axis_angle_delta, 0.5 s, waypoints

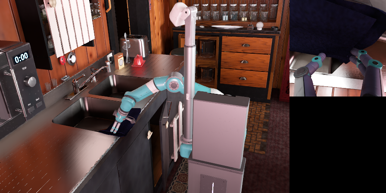R -69 592 935, -3 51 -86, -96 -26 -11, 49, tips 0 -32 122, 10 32 123, -10 31 123. Camera -1278 -195 1839, 81 38 -45, 40 -91 -7

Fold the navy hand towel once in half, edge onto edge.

position: 1.1 0.0 0.0; rotation: -0.48 -0.63 -0.61 0.1; gripper: 4.9; thumb: 0.0 0.0 0.0; index: 0.0 0.0 0.0; middle: 0.0 0.0 0.0
